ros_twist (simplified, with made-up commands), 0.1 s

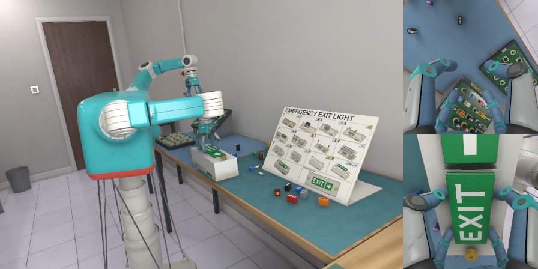R 379 86 99, 1 1 -100, -85 53 0, 84, tips 0 -49 123, 48 0 123, 0 48 123, -48 0 123. L 372 392 308, -1 0 -100, -93 -37 1, 55, tips 0 35 123, 35 0 123, 0 -34 123, -35 0 123. Base. Camera 191 -1153 486, 13 96 -25, 98 -16 -11

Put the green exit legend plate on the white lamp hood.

right_twist: {linear: {x: -0.001, y: 0.003, z: 0.008}, angular: {x: 0.00, y: 0.00, z: 0.00}}
right_gripper: {position: 0.095}
right_thumb: {thumb_x: 0.000, thumb_y: -0.028, thumb_z: 0.000}
right_index: {index_x: 0.046, index_y: 0.000, index_z: 0.000}
right_middle: {middle_x: 0.000, middle_y: 0.048, middle_z: 0.001}
right_ring: {ring_x: -0.037, ring_y: 0.000, ring_z: 0.000}
left_twist: {linear: {x: 0.000, y: 0.000, z: 0.000}, angular: {x: 0.00, y: 0.00, z: 0.00}}
left_gripper: {position: 0.055}
left_thumb: {thumb_x: 0.000, thumb_y: 0.000, thumb_z: 0.000}
left_index: {index_x: 0.000, index_y: 0.000, index_z: 0.000}
left_middle: {middle_x: 0.000, middle_y: 0.000, middle_z: 0.000}
left_ring: {ring_x: 0.000, ring_y: 0.000, ring_z: 0.000}
cmd_vel: {linear: {x: 0.000, y: 0.000}, angular: {z: 0.00}}
